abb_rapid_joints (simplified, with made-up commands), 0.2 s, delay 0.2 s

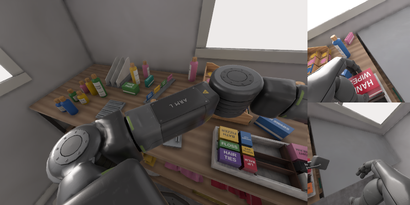R joints 101 58 -58 103 -113 106 -127, 514 -341 282, 0 1 -100, 94 -34 -1, 56, tips 15 11 124, 24 82 125, 6 82 125, -10 40 66, -21 39 59. L joints 102 -13 -92 61 57 -86 110, 589 -159 122, 12 -22 -97, -87 -50 0, 50, tips 16 -13 124, 24 -77 125, 6 -77 126, -10 -43 56, -22 -41 51. Torso joints 208. Base. Head 52 40. Camera 110 63 496, 39 60 -70, 78 -62 -10
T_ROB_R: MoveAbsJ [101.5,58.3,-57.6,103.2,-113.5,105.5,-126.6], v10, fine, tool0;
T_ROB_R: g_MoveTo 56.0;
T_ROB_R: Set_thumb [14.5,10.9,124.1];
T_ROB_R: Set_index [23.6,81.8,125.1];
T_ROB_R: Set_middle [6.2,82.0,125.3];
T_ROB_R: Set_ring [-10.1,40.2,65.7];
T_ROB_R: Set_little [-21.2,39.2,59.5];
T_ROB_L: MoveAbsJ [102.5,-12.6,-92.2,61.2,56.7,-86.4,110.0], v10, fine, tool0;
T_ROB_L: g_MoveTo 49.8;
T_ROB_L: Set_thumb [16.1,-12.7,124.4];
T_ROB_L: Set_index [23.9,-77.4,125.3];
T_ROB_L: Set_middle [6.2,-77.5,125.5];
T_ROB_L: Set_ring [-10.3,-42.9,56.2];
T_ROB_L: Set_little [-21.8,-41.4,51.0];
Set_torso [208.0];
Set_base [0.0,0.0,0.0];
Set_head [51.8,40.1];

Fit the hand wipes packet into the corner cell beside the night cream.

T_ROB_R: MoveAbsJ [101.4,58.4,-57.6,103.2,-113.5,105.5,-126.6], v10, fine, tool0;
T_ROB_R: Set_thumb [14.6,10.9,124.1];
T_ROB_R: Set_index [23.6,82.0,125.1];
T_ROB_R: Set_middle [6.2,82.0,125.2];
T_ROB_R: Set_ring [-10.2,40.1,65.8];
T_ROB_R: Set_little [-21.5,39.2,58.8];
T_ROB_L: MoveAbsJ [101.4,-12.6,-92.8,61.3,56.0,-85.7,110.1], v30, fine, tool0;
T_ROB_L: g_MoveTo 34.9;
T_ROB_L: Set_thumb [17.0,-24.9,123.3];
T_ROB_L: Set_index [22.8,-70.6,124.6];
T_ROB_L: Set_middle [6.0,-71.7,124.4];
T_ROB_L: Set_ring [-10.6,-42.5,55.7];
T_ROB_L: Set_little [-21.4,-41.4,50.9];
Set_base [0.0,0.2,0.0];
Set_head [51.7,40.1];
